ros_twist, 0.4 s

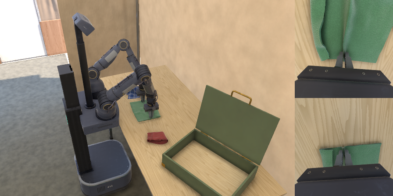R 412 -183 16, 0 0 -100, -100 8 0, 7. L 429 38 16, 0 0 -100, -100 8 0, 6. Base. Camera -235 -1687 1387, 31 75 -59, 93 -38 0

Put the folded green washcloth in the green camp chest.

right_twist: {linear: {x: 0.001, y: -0.003, z: 0.023}, angular: {x: 0.00, y: 0.00, z: 0.00}}
right_gripper: {position: 0.001}
left_twist: {linear: {x: -0.001, y: 0.000, z: 0.023}, angular: {x: 0.00, y: 0.00, z: 0.00}}
left_gripper: {position: 0.007}
cmd_vel: {linear: {x: 0.000, y: 0.000}, angular: {z: 0.000}}
